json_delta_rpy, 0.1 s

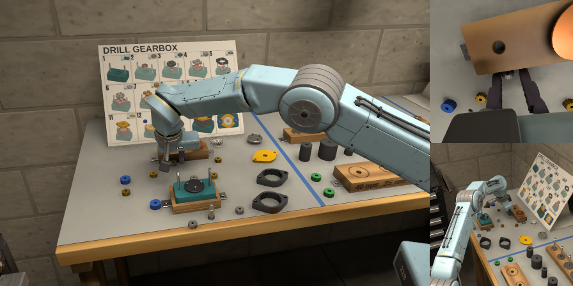R 751 -224 19, 11 -25 -96, -91 -41 0, 26. Base. Camera 505 486 506, 15 -85 -50, -98 -18 1

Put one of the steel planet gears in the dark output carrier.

{"arm": {"position": {"x": 0.0, "y": -0.6, "z": -0.3}}}
